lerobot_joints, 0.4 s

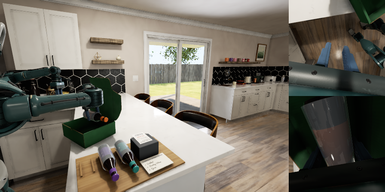R joints 89 16 -88 83 84 -90 -23, 510 -32 137, 9 -2 -100, 100 0 9, 64. L joints 114 60 -98 104 108 -96 -6, 433 279 254, 0 -9 -100, -77 -63 6, 28. Torso joints 485. Base. Camera -3 -851 466, 79 58 -20, 59 -81 -1
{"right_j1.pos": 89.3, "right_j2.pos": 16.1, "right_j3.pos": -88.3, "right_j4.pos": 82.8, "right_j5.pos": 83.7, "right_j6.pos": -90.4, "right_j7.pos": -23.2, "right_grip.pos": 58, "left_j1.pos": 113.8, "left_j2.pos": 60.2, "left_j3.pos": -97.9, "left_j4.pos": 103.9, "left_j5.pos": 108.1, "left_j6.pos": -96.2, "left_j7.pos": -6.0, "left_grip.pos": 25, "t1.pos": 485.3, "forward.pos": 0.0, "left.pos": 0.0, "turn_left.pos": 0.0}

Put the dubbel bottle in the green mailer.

{"right_j1.pos": 85.2, "right_j2.pos": 4.6, "right_j3.pos": -92.2, "right_j4.pos": 72.5, "right_j5.pos": 73.5, "right_j6.pos": -82.3, "right_j7.pos": -20.5, "right_grip.pos": 49, "left_j1.pos": 113.3, "left_j2.pos": 60.4, "left_j3.pos": -98.2, "left_j4.pos": 104.5, "left_j5.pos": 107.7, "left_j6.pos": -95.5, "left_j7.pos": -5.8, "left_grip.pos": 25, "t1.pos": 490.6, "forward.pos": 0.0, "left.pos": 0.0, "turn_left.pos": 0.0}
